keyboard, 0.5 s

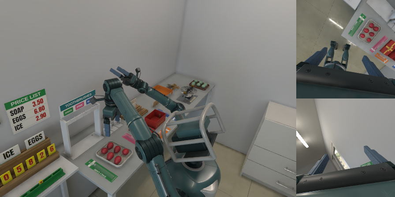R -155 470 1128, -80 -58 -15, -46 43 78, 110. L -119 604 772, 0 100 0, 23 0 97, 110. Base. Camera 1040, 4 50 87, 100 -8 0

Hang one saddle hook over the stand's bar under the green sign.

R> a61 f117 w31 k2 e10 l30
